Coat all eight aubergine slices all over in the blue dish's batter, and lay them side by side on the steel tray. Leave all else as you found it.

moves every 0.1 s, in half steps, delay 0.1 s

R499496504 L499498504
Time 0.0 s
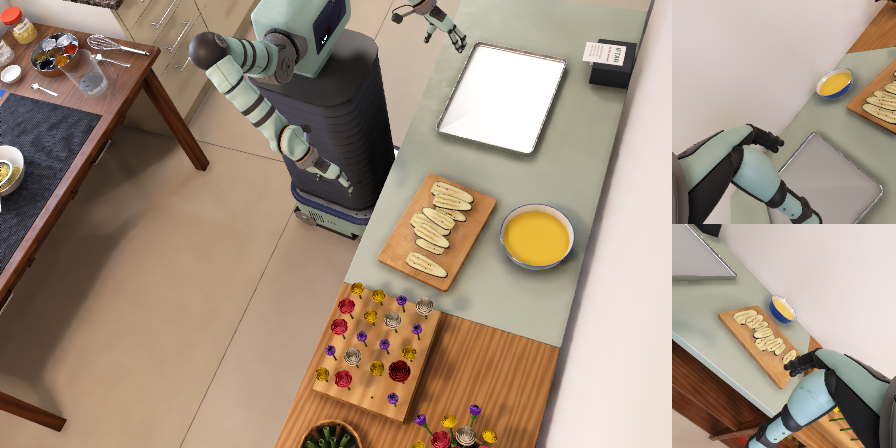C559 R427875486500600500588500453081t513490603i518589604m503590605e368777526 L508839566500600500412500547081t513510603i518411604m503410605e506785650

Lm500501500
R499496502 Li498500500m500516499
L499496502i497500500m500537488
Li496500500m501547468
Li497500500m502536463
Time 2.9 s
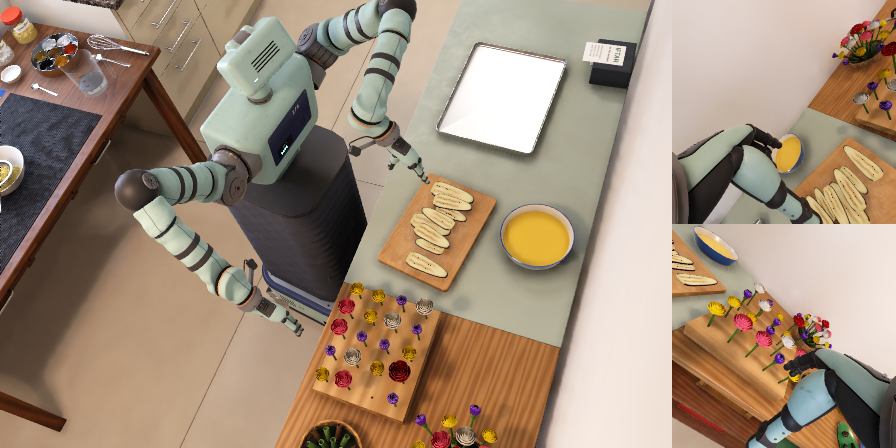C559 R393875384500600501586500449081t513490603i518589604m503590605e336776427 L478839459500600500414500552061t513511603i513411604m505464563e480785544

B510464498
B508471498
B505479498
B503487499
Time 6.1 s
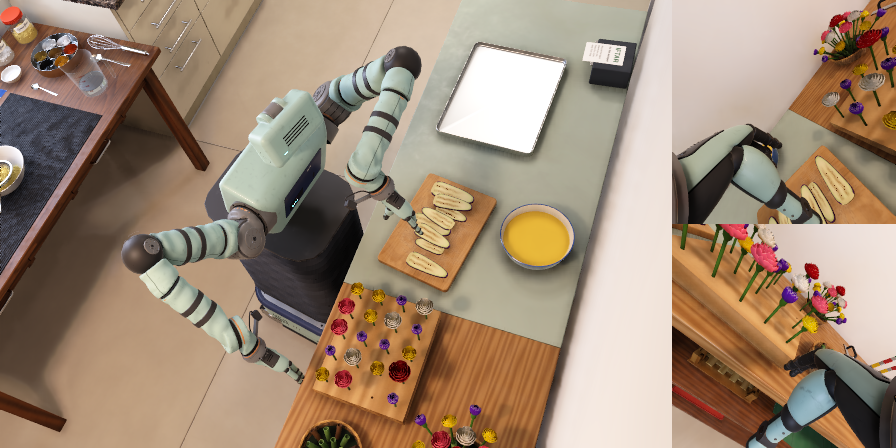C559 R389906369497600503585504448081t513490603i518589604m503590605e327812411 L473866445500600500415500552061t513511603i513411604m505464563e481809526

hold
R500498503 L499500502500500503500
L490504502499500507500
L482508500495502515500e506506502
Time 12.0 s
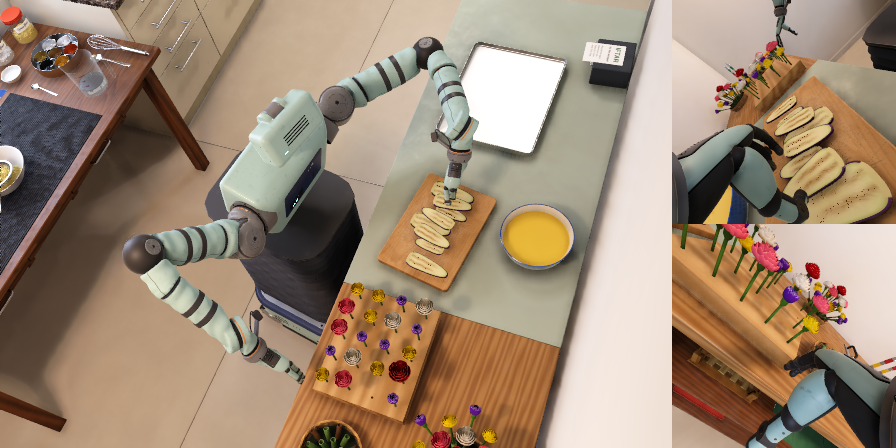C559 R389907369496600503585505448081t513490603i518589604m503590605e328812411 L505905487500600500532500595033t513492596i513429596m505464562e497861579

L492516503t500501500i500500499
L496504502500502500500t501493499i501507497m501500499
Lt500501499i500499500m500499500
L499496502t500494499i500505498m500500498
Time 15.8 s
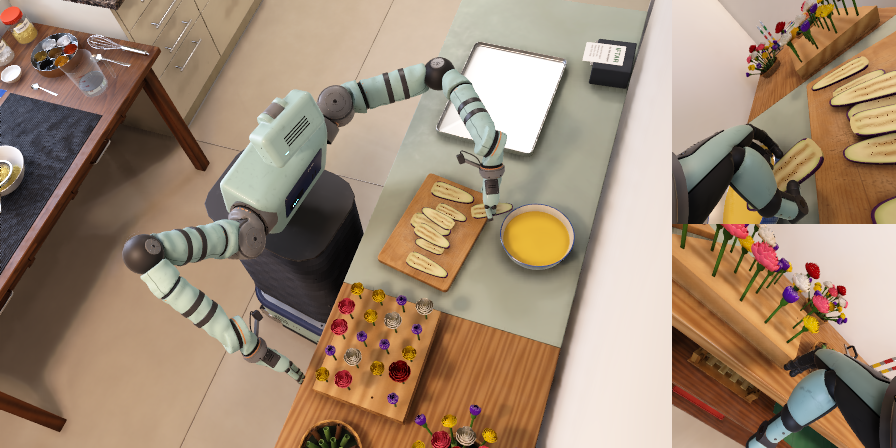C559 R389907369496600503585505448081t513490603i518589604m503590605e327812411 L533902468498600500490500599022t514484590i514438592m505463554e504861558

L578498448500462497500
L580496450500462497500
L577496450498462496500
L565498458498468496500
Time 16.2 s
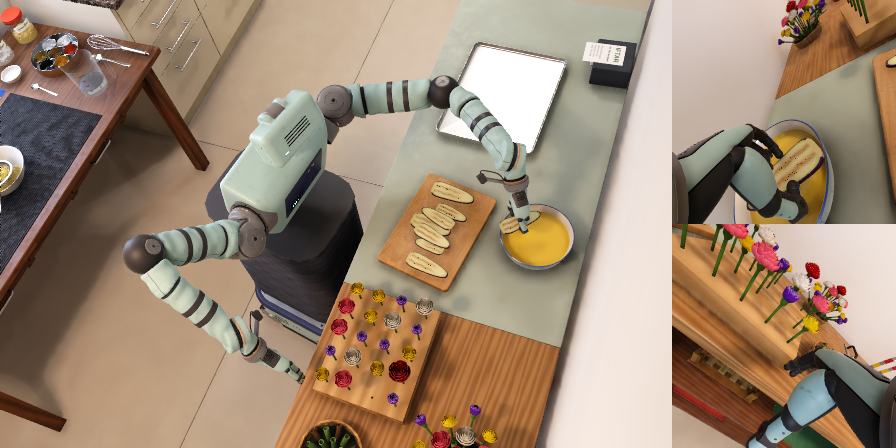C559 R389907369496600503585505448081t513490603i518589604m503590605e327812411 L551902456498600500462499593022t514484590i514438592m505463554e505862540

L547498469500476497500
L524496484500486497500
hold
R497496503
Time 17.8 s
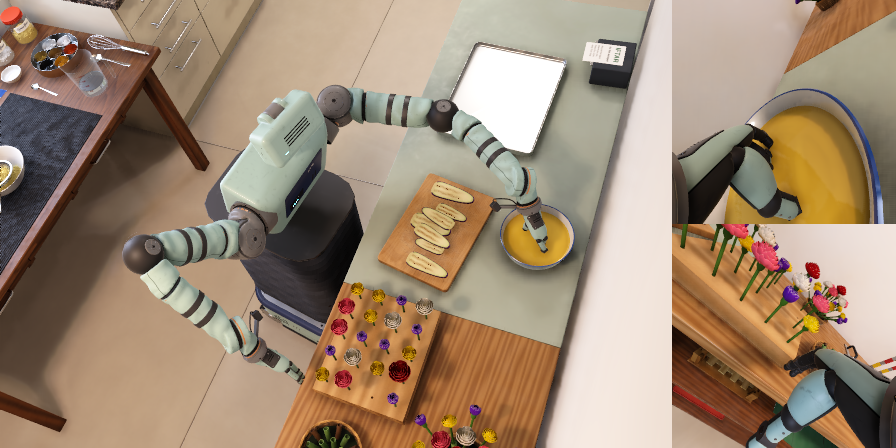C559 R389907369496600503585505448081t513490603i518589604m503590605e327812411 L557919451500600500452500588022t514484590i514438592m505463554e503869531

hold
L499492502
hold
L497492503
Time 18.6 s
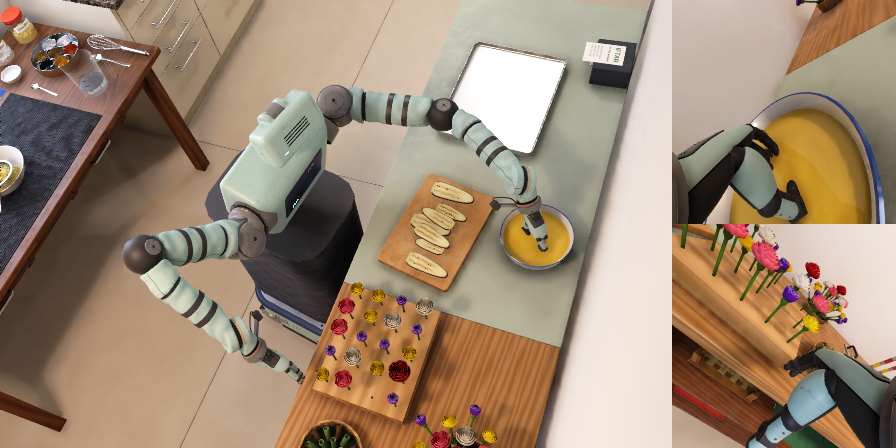C559 R389907369496600503585505448081t513490603i518589604m503590605e327812411 L557917451500600500452500588022t514484590i514438592m505463554e504868531

L499492502
L497494503
L499494504
L499494504
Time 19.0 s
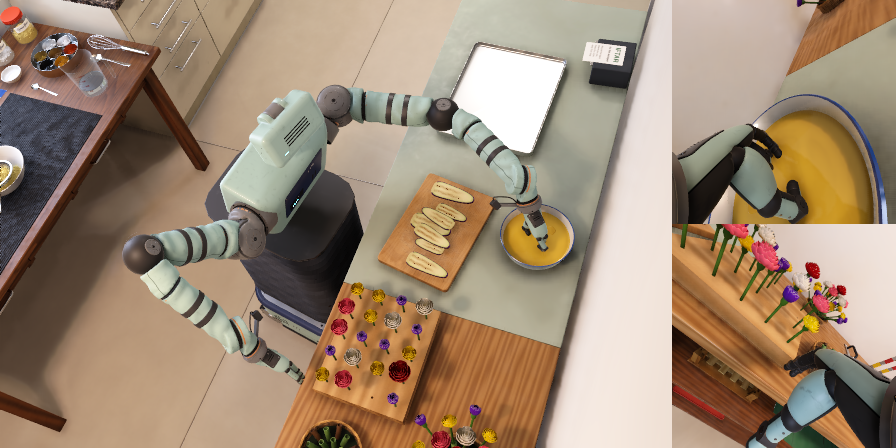C559 R389907369496600503585505448081t513490603i518589604m503590605e327812411 L558916451500600500452500588022t514484590i514438592m505463554e504868531

L497492503
hold
L499492502
hold
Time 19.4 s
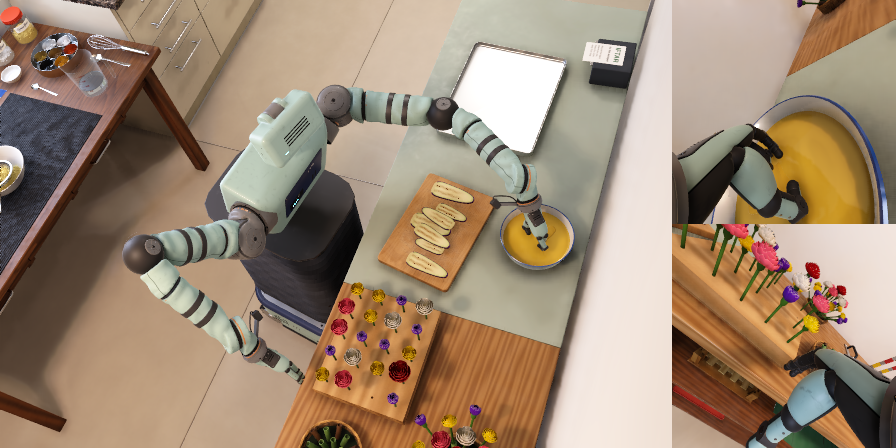C559 R389907369496600503585505448081t513490603i518589604m503590605e327812411 L558915451500600500452500588022t514484590i514438592m505463554e504868531

L497494503
L497492503
hold
L499492502
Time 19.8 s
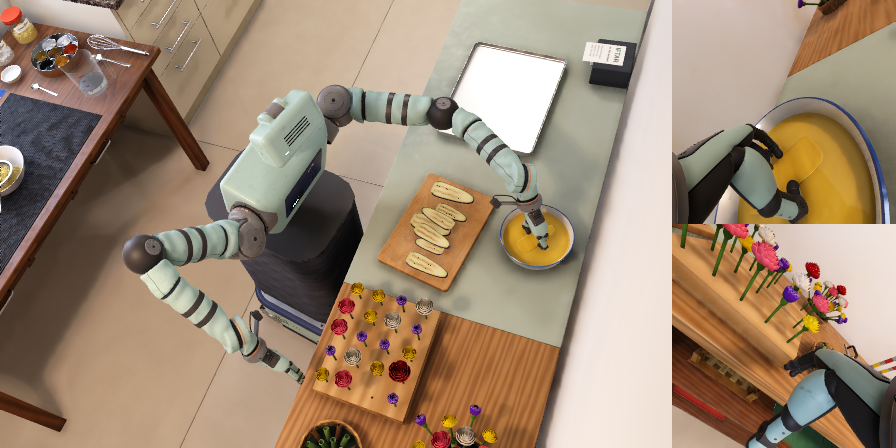C559 R389907369496600503585505448081t513490603i518589604m503590605e327812411 L558915451500600500452500588022t514484590i514438592m505463554e504867531

hold
L497492503
L497492503
L497492503
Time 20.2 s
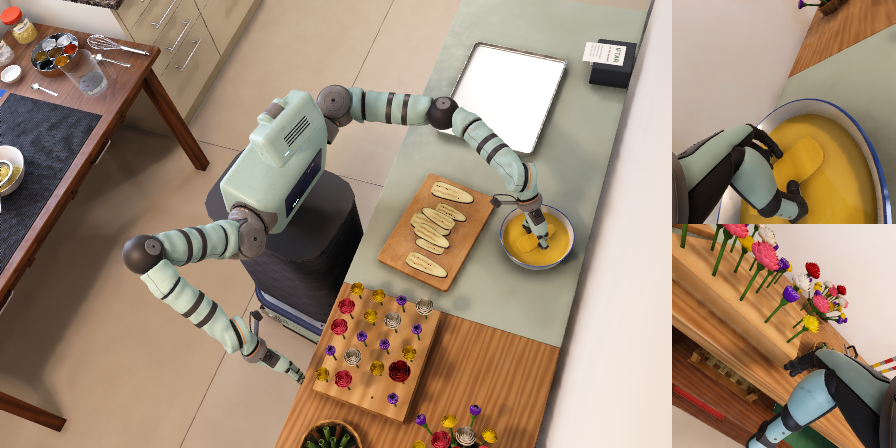C559 R389907369496600503585505448081t513490603i518589604m503590605e327812411 L558914451500600500452500588022t514484590i514438592m505463554e504867531

hold
L497494503
L499494502
hold
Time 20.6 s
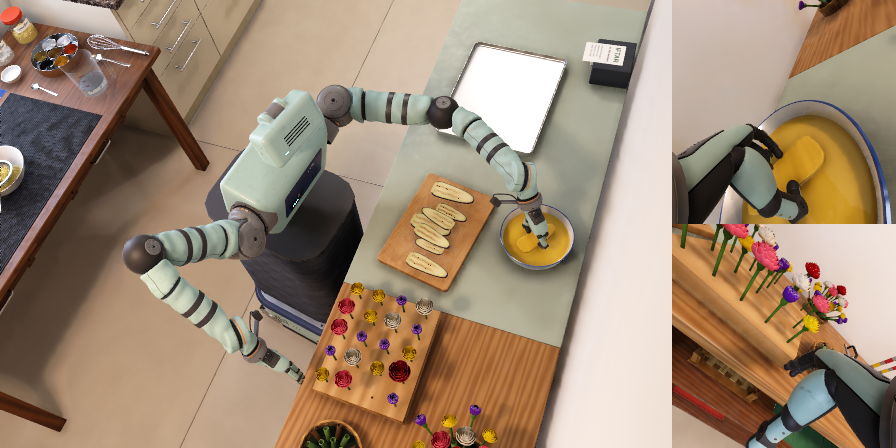C559 R389907369496600503585505448081t513490603i518589604m503590605e327812411 L558913451500600500452500588022t514484590i514438592m505463554e504867531

L497496503
hold
L497494503
L497476503
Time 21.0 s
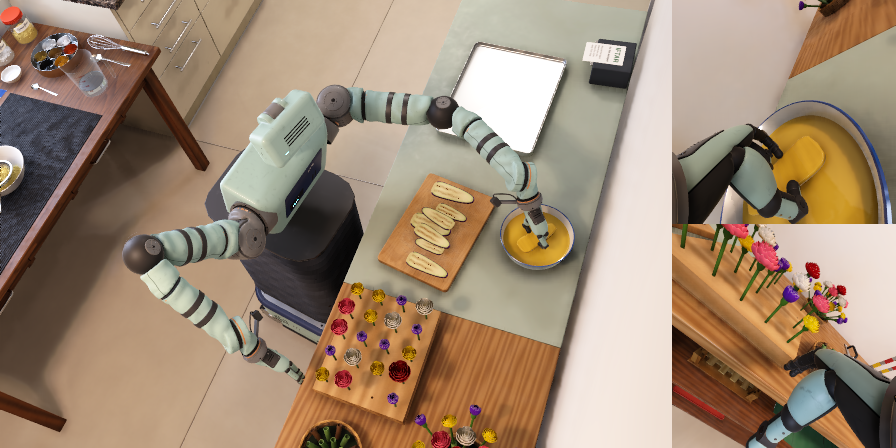C559 R389907369496600503585505448081t513490603i518589604m503590605e327812411 L557913451500600500452500588022t514484590i514438592m505463554e504866531

L498456506
L498446524500496497500
L495448549501492498500
L496466578500486500500
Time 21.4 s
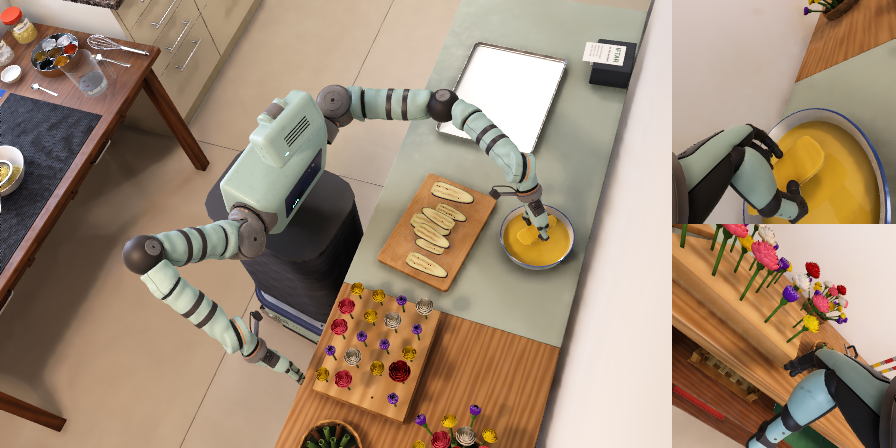C559 R389907369496600503585505448081t513490603i518589604m503590605e327812411 L557903456501600500449500586022t514484590i514438592m505463554e505861538

L497488600500482500500e500478595
L496498610499480502500
L496498610500480503500
L494498608502480501500
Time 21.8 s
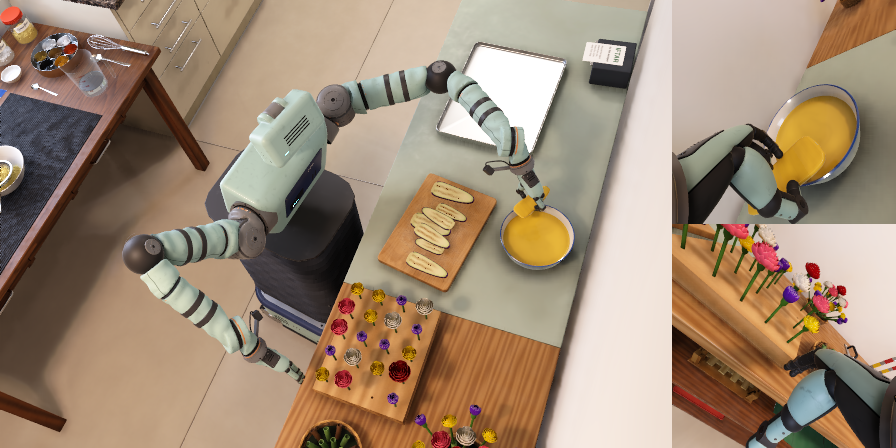C559 R389907369496600503585505448081t513490603i518589604m503590605e327812411 L557902479501600500437501578022t514484590i514438592m505463554e503856560

L494498608502480501500
L494498608500480503500
L497496608500480500500
L497498608500480500500
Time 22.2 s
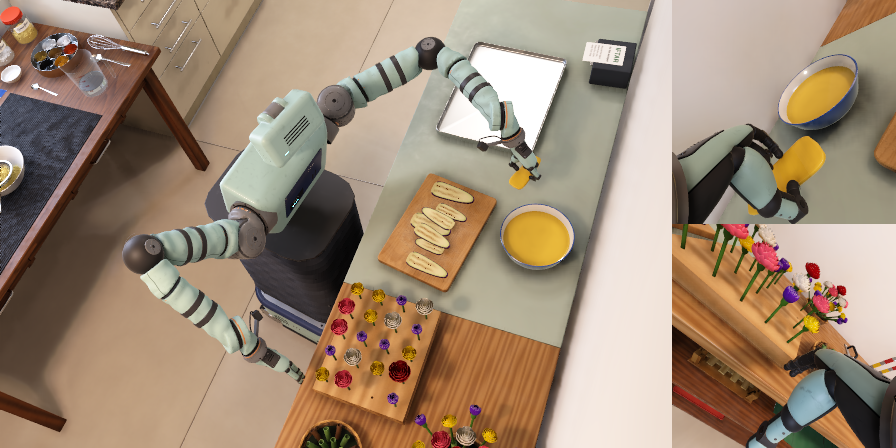C559 R389907369496600503585505448081t513490603i518589604m503590605e327812411 L556902502501600500426501567022t514484590i514438592m505463554e496853579

L494498608502480501500
L496498607502480501500
L497498605502480501500
L503500605500480500500
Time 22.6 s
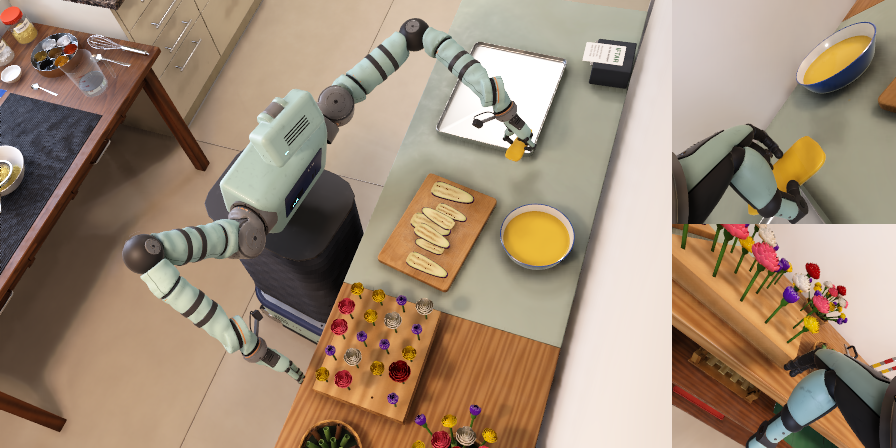C559 R389907369496600503585505448081t513490603i518589604m503590605e327812411 L556902526501600500417501555022t514484590i514438592m505463554e486849593

L508504602500480500500
L524520586502482501500
L533538563502484501500
L524552534
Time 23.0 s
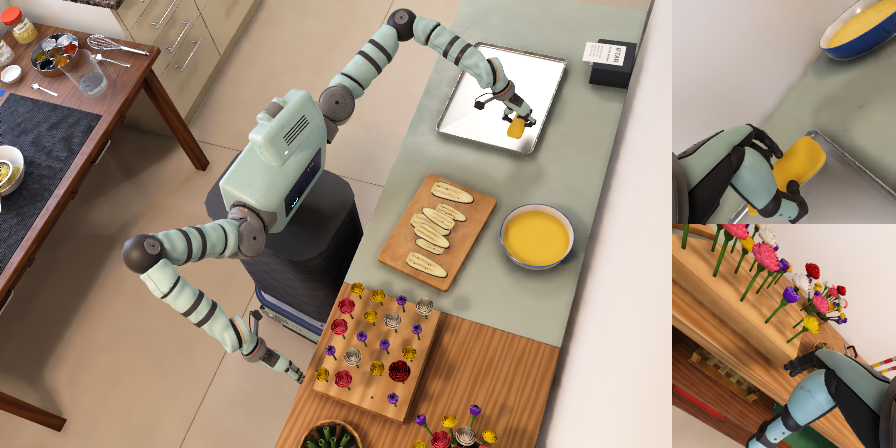C559 R389907369496600503585505448081t513490603i518589604m503590605e327812411 L560907544500600500410500543022t514484590i514438592m505463554e481848598

L509560511
L500546503
L497526500
L496510499
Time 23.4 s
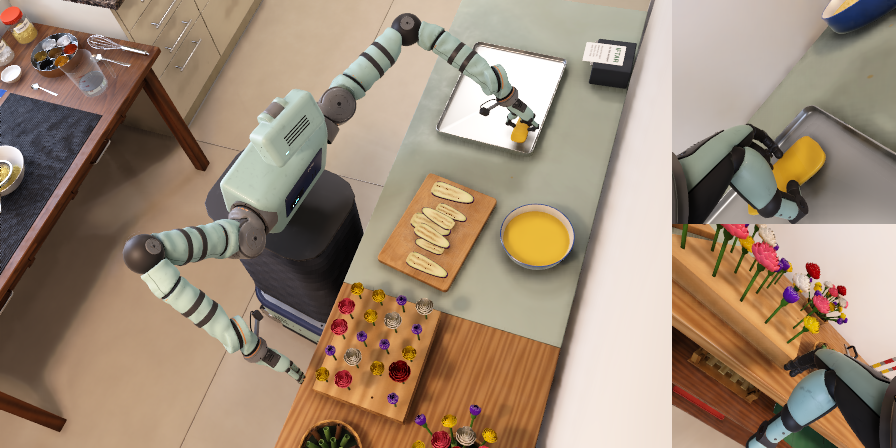C559 R389907369496600503585505448081t513490603i518589604m503590605e327812411 L562917546500600500409500542022t514484590i514438592m505463554e483851597

hold
L497496500500498500500
L499496502
hold
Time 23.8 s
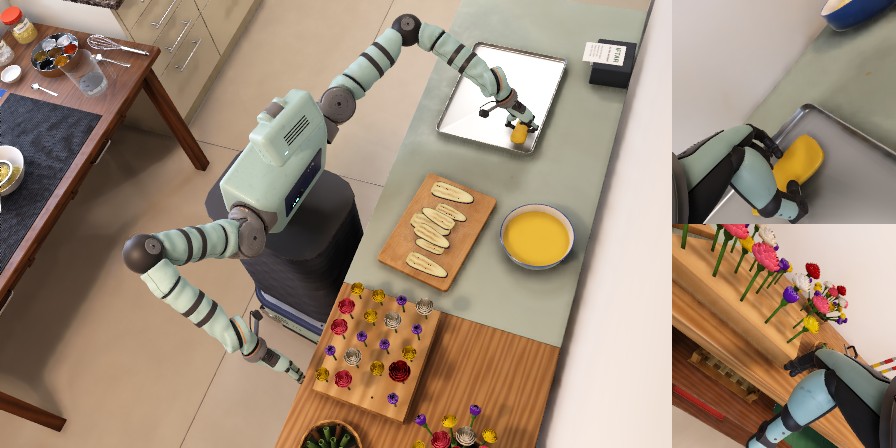C559 R389907369496600503585505448081t513490603i518589604m503590605e328812411 L562918546500600500409500542022t514484590i514438592m505463554e483851597

hold
hold
hold
hold
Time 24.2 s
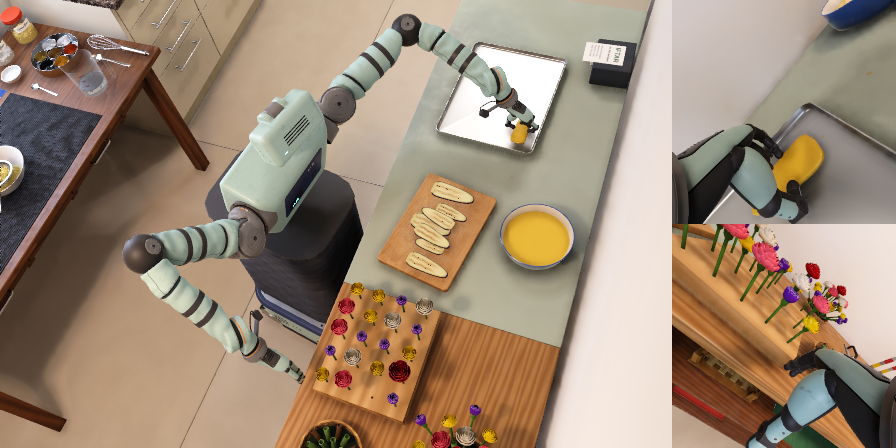C559 R389907369496600503585505448081t513490603i518589604m503590605e327812411 L562918546500600500409500542022t514484590i514438592m505463554e483851597

Li501504499
Lt500499500i500502500
Lt500501500i500499500
Lt500502500
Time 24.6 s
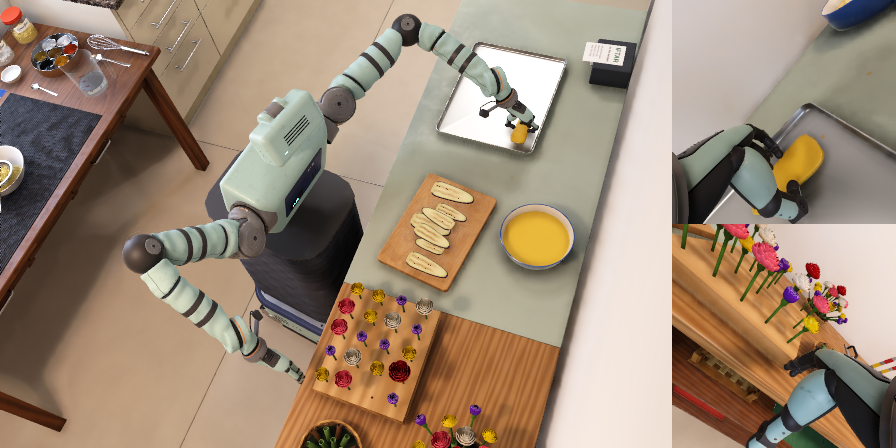C559 R389907369496600503585505448081t513490603i518589604m503590605e327812411 L562918546500600500409500542022t514484591i514438592m505463554e483851597

Lt500503500i500498500
Lt499505500i499494500m500501502
Lm500500505
Lt499502500m500500505
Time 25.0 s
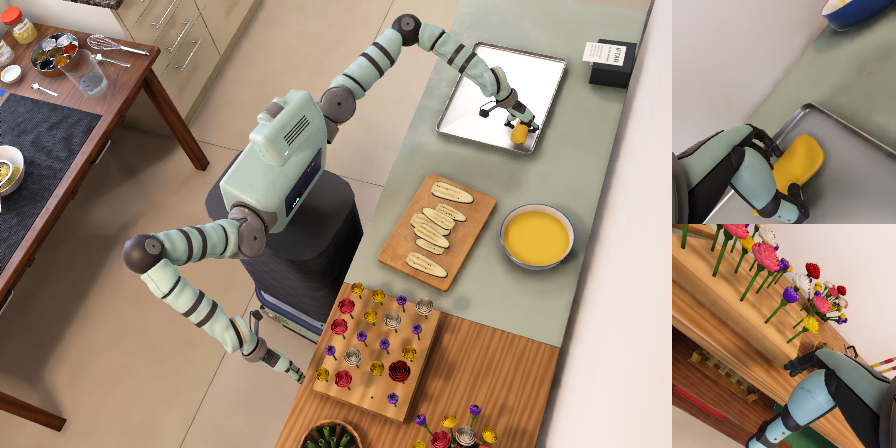C559 R389907369496600503585505448081t513490603i518589604m503590605e327812411 L562918546500600500409500542029t513489591i513433592m505463556e483851597

L497494500t500501500m500500505
L497474500t500502500i500498499m500500504
L497448497500502500500
L488438487500510500500i500499500m500500502
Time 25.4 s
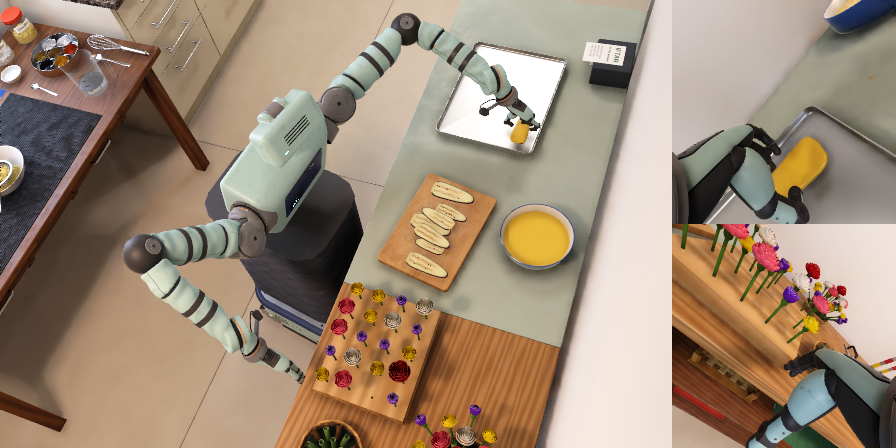C559 R389907369496600503585505448081t513490603i518589604m503590605e327812411 L562913546500600500409500542032t513491591i513431591m505463561e482849597

L474440475498520499500t500498500i500502500
L463460463498528499500
L455484454499534502500t500499500
L452496451500536503500t500499500i500501500
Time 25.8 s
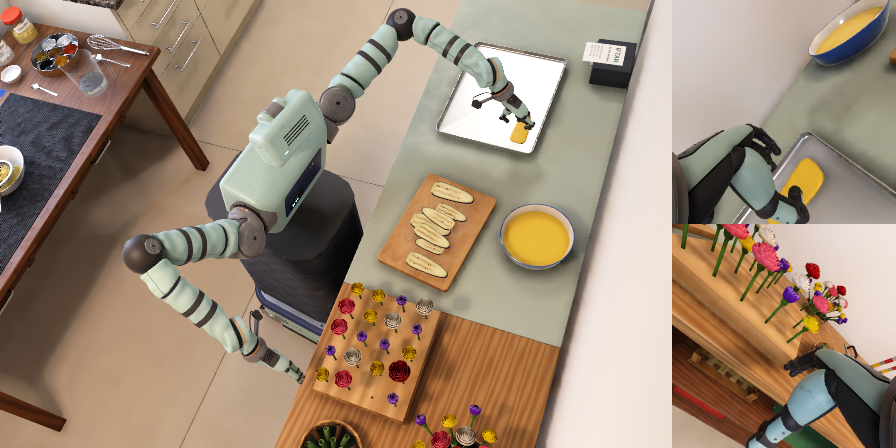C559 R389907369496600503585505448081t513490603i518589604m503590605e328812411 L554905538501600500419501559029t513489591i513432591m505463562e480847599

L452498451500536500500
L452498451500538500500
L452496451499538502500e506496492
L451496453499536502500
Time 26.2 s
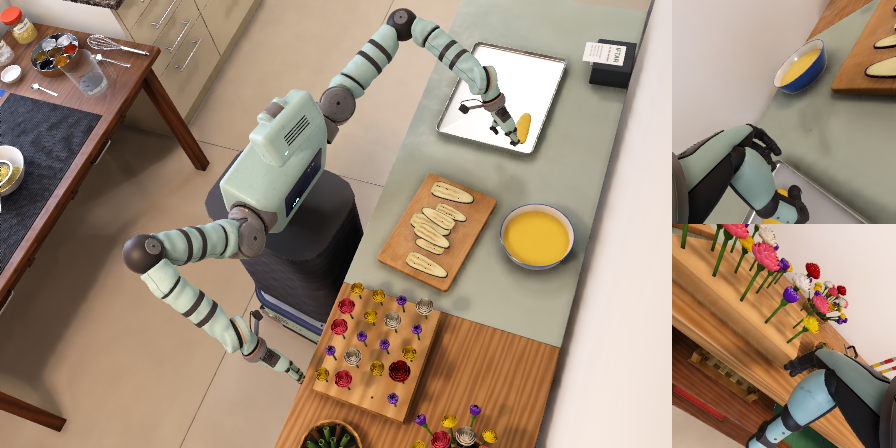C559 R389907369496600503585505448081t513490603i518589604m503590605e328812411 L544905527500600500439500580029t513489591i513433591m505463562e481846598

L452496451500536500500
L452498451500536500500
L452498451499536502500
L452498451499536502500
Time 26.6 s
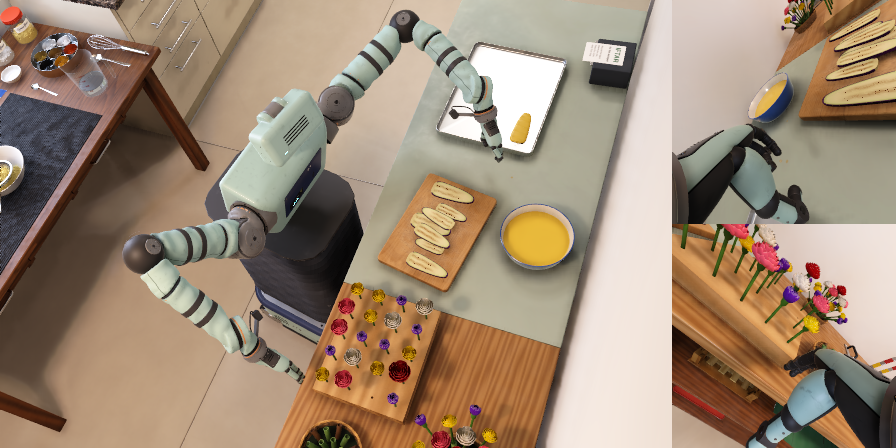C559 R389907369496600503585505448081t513490603i518589604m503590605e328811411 L534905516500600500463500593029t513489591i513433591m505463562e483847596

L454498453500536500500
L452496454500538500500
L452496451499538502500
L452498451499536502500
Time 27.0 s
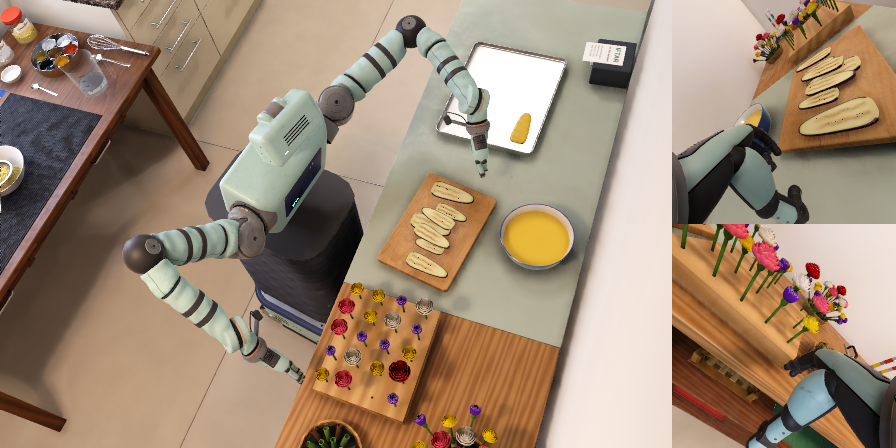C559 R389907369496600503585505448081t513490603i518589604m503590605e328811411 L524905505500600500491500600029t513489591i513433591m505463562e488850591

L452498451499536502500
L451496453500536500500
L451496453500536500500
L454496453500536500500e527510460
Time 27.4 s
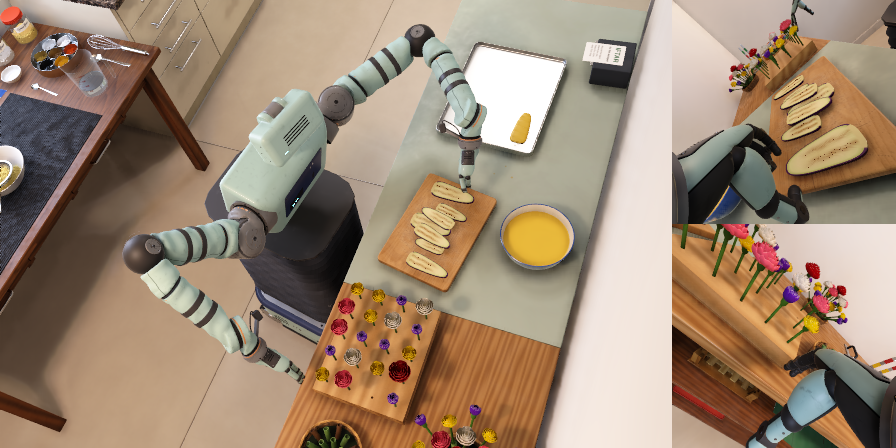C559 R389907369496600503585505448081t513490603i518589604m503590605e328811411 L513905494500600500519500598029t513489591i513433591m505463562e493853584

L454498453499536502500
L452498451499536502500
L452498451500536500500
L454498453500536500500
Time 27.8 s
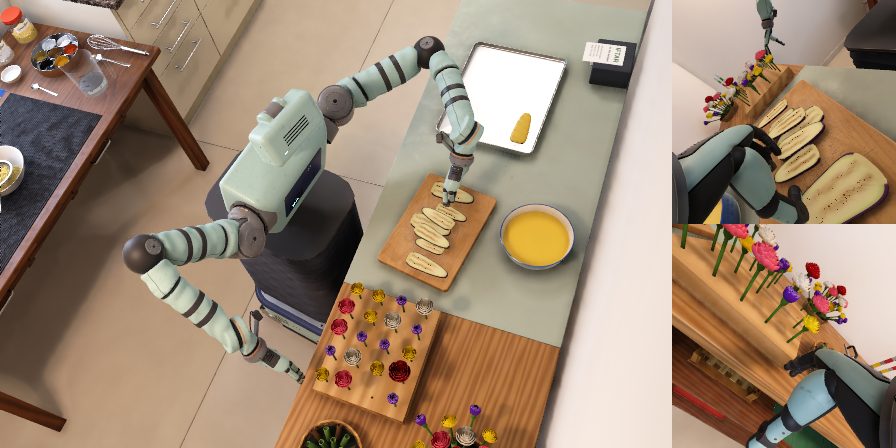C559 R389907369496600503585505448081t513490603i518589604m503590605e328811411 L503905483500600500545500589029t513489591i513433591m505463562e499856574

L455500454500536500500
L463510466499526502500
L476522479497516500500
L488518490498510499500
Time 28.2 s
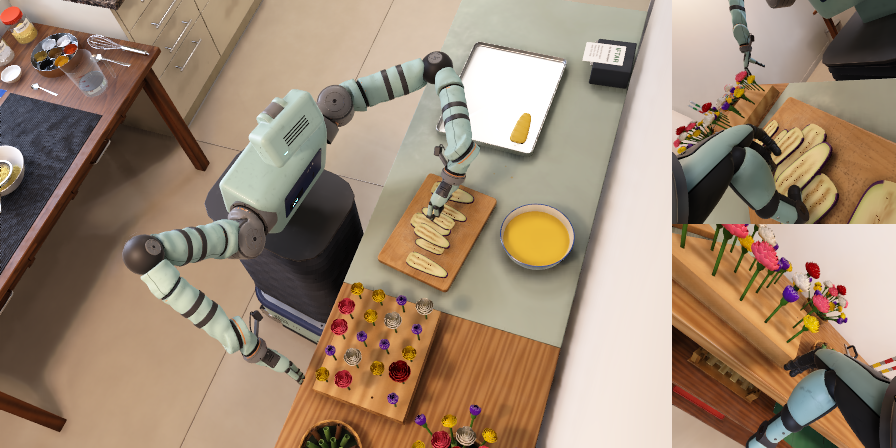C559 R389907369496600503585505448081t513490603i518589604m503590605e328811411 L495908475500600500563500578029t513489591i513433591m505463562e502860564

hold
hold
hold
L499512504
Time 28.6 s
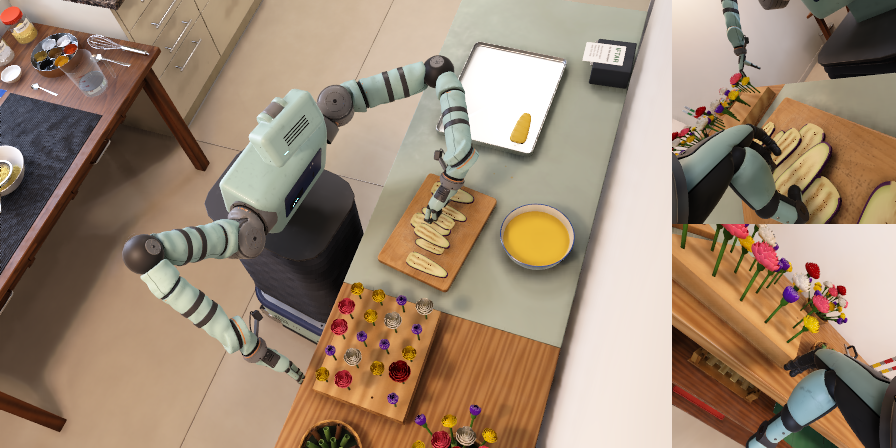C559 R389907369496600503585505448081t513490603i518589604m503590605e328811411 L495909475500600500564500577029t513489591i513433591m505463562e503861563

L499526504500498500500
L500528503
L500526503
L499516502
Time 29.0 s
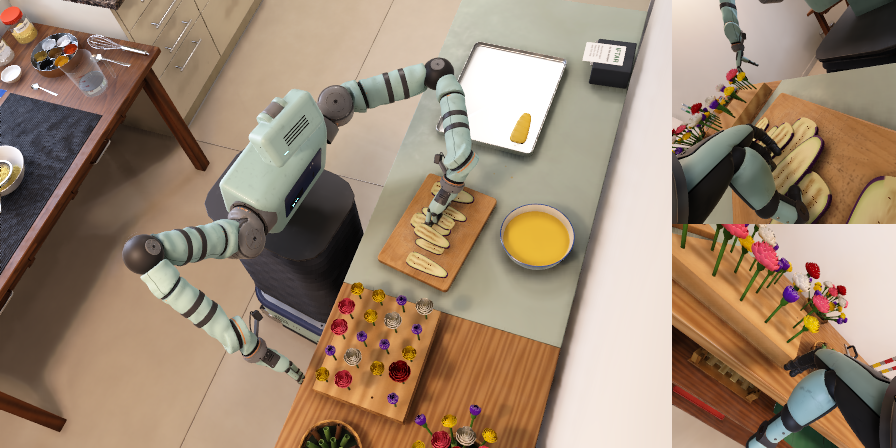C559 R389907369496600503585505448081t513490603i518589604m503590605e328811411 L495915475500600500563500577029t513489591i513433591m505463562e503864564

Le501496496
hold
Lt500496500i500503501
Lt501494500i501505501
